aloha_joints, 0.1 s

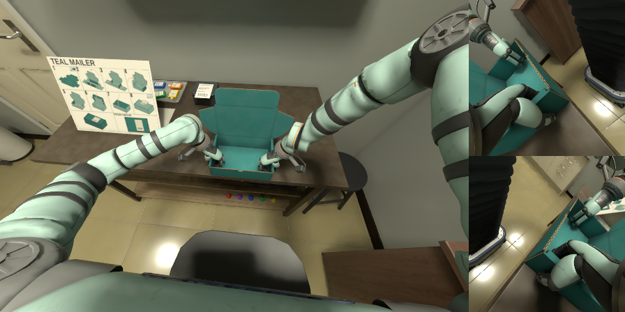R joints 117 28 -146 102 30 11 63, 422 -92 18, -3 -24 -97, 7 97 -24, 7, tips 13 31 103, 18 48 103, 4 52 104. L joints 44 44 -46 103 96 -91 -7, 430 137 17, 0 25 -97, -5 97 25, 7, tips 14 -37 104, 18 -54 103, 3 -58 103. Torso joints 247. Base. Head 6 50. Camera 128 11 559, 54 6 -84, 10 -99 -1
[0.777, 0.768, -0.797, 1.805, 1.671, -1.585, -0.113, 0.08, 0.014, -0.037, 0.104, 0.018, -0.054, 0.103, 0.003, -0.058, 0.103, 2.042, 0.493, -2.556, 1.783, 0.518, 0.193, 1.108, 0.08, 0.013, 0.031, 0.103, 0.018, 0.048, 0.103, 0.004, 0.052, 0.104, 0.247, 0.000, 0.000, 0.000, 0.102, 0.875]

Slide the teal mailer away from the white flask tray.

[0.843, 0.658, -0.822, 1.687, 1.644, -1.599, -0.108, 0.00, 0.014, -0.051, 0.098, 0.018, -0.051, 0.102, 0.003, -0.058, 0.104, 1.997, 0.563, -2.559, 1.713, 0.229, 0.266, 1.280, 0.00, 0.014, 0.042, 0.099, 0.017, 0.043, 0.102, 0.004, 0.052, 0.104, 0.247, 0.000, 0.000, 0.000, 0.102, 0.875]
